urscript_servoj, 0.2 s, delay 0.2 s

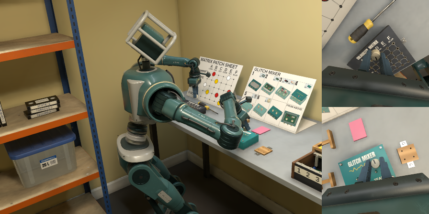R joints 62 48 -69 123 -132 81 57, 471 -144 93, 50 14 -85, 23 -97 -2, 23. L joints 108 77 -112 114 -88 85 -1, 389 369 111, -1 1 -100, -60 -80 0, 23. Torso joints 372. Base. Camera -231 -1509 828, 19 91 -37, 97 -24 -9
servoj([1.0790, 0.8354, -1.2116, 2.1460, -2.3034, 1.4084, 0.9981]) # right
rq_move(202) # right
servoj([1.8822, 1.3408, -1.9492, 1.9815, -1.5371, 1.4838, -0.0159]) # left
rq_move(203) # left
set_torso([0.372])
set_base([0.000, 0.000, 0.0000])

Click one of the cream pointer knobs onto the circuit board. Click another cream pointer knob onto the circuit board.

servoj([1.0458, 0.8367, -1.2339, 2.2204, -2.3566, 1.4539, 1.0910]) # right
rq_move(255) # right
servoj([1.8526, 1.1233, -1.9288, 2.0756, -1.5064, 1.4283, -0.5047]) # left
rq_move(254) # left
set_base([0.000, 0.000, 0.0002])
